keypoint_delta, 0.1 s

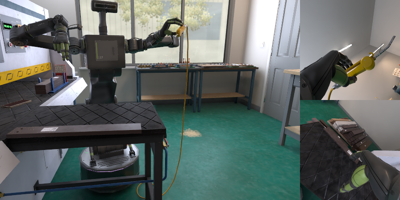R -467 53 1124, -1 100 1, 33 1 -95, 96, tips 15 -9 124, 24 102 125, 7 102 125, -10 40 66, -21 39 60. L 177 -111 1214, 92 9 -39, 8 91 41, 30, tips 15 -20 125, 21 -65 127, 4 -65 125, -12 -65 122, -27 -60 109. Base. Camera 359, 0 26 97, 100 0 0

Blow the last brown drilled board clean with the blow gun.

R500500501501499500501499500t500500501i500500500m500500500r500500500l500500500 L500500501499486494502512506t500486497i500506498m499503499r500503499 B509503523
